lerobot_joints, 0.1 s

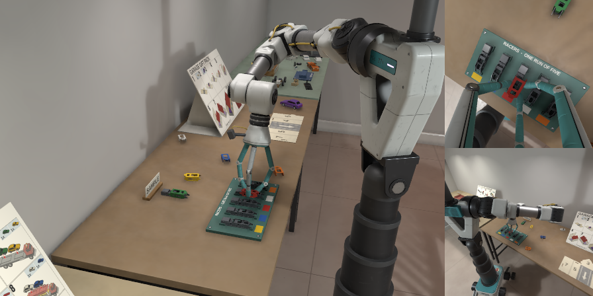R joints 42 80 -69 135 -115 64 -7, 297 -221 50, 12 19 -97, -44 -87 -22, 27, tips 0 -24 199, 14 10 198, -14 11 198. Torso joints 387. Base. Camera 641 972 746, -19 -89 -41, -98 19 3
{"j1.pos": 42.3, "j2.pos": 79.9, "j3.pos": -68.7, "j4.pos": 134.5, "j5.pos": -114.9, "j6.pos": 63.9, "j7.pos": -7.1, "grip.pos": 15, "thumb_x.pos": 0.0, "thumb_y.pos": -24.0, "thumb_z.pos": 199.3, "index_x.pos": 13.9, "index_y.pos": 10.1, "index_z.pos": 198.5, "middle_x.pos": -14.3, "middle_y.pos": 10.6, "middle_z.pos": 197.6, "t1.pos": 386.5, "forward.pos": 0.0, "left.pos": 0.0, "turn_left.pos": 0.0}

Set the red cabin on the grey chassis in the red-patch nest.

{"j1.pos": 41.6, "j2.pos": 79.6, "j3.pos": -69.1, "j4.pos": 133.9, "j5.pos": -115.9, "j6.pos": 62.3, "j7.pos": -7.4, "grip.pos": 7, "thumb_x.pos": 0.0, "thumb_y.pos": -5.5, "thumb_z.pos": 193.6, "index_x.pos": 13.4, "index_y.pos": -1.7, "index_z.pos": 196.4, "middle_x.pos": -13.4, "middle_y.pos": -0.5, "middle_z.pos": 195.5, "t1.pos": 386.6, "forward.pos": 0.0, "left.pos": -0.1, "turn_left.pos": 0.0}
